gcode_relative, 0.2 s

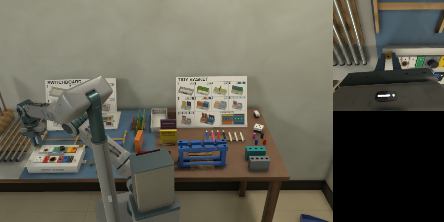R 527 457 73, 0 0 -100, -24 -97 0, 18. Base. Camera -884 161 1064, 81 -24 -54, -30 -95 -2

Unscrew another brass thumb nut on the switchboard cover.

G91 G1 X0.0 Y0.0 Z0.0 A0.0 B0.0 C25.7 S0.5
